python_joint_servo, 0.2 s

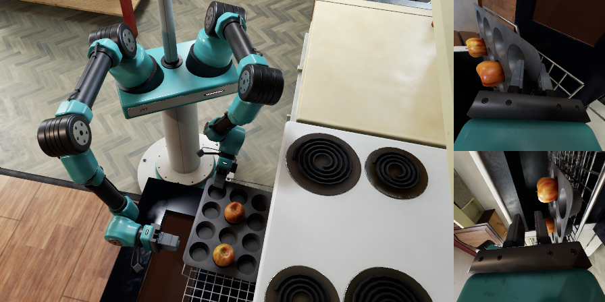R joints 21 69 102 -81 -71 90, 694 -188 725, 52 86 0, -1 0 -100, 21. L joints -10 73 133 -9 -69 70, 484 33 649, 62 -50 -60, -56 25 -79, 21. Camera 1237 -217 1987, -54 20 -82, 32 95 2
right.servo_j([0.358, 1.205, 1.774, -1.411, -1.240, 1.564])
right.gripper.move(0.021)
left.servo_j([-0.182, 1.282, 2.328, -0.162, -1.203, 1.221])
left.gripper.move(0.021)

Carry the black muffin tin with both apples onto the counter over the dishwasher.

right.servo_j([0.361, 1.212, 1.760, -1.416, -1.239, 1.571])
left.servo_j([-0.181, 1.269, 2.327, -0.168, -1.153, 1.254])
left.gripper.move(0.000)
